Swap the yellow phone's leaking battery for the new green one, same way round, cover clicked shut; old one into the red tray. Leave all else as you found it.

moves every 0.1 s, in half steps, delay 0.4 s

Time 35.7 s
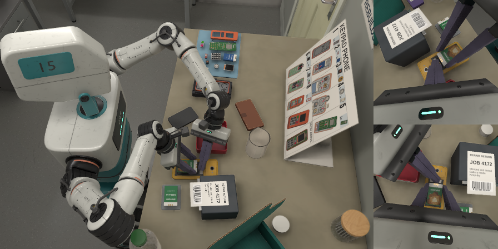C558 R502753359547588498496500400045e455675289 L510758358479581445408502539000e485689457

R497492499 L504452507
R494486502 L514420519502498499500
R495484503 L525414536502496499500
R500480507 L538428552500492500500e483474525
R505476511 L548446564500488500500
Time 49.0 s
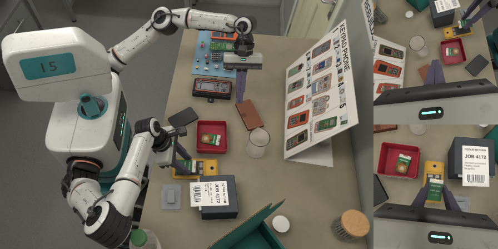C558 R498750358542591498494500400045e454674288 L545724408497585447400501507000e479684472

R500506500
hold
hold
hold
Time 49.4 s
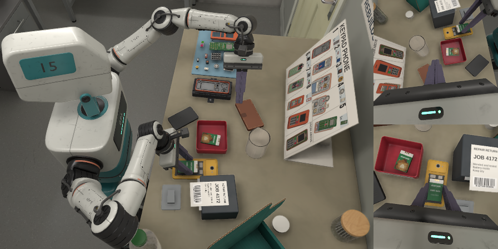C558 R499755359542591499497500400045e457676289 L545724408497585447400501507000e479684472

R500502500500498500500
R498504501
R498506501e498496504
hold
R500502500
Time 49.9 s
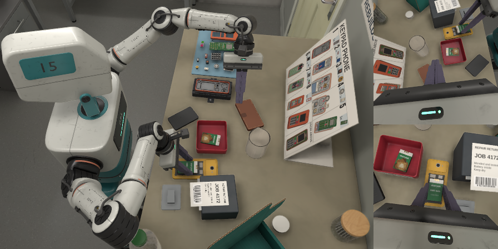C558 R499756359542591499497500400045e457676289 L545724408497584447400501507000e479684472

hold
hold
hold
hold
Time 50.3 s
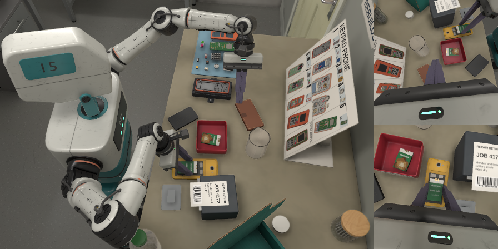C558 R499757360542591499498500400045e457676289 L545724408497584447400501507000e479684472

R498502501
R498506501
R500508500
R500510500
R500514500
R499516498
hold
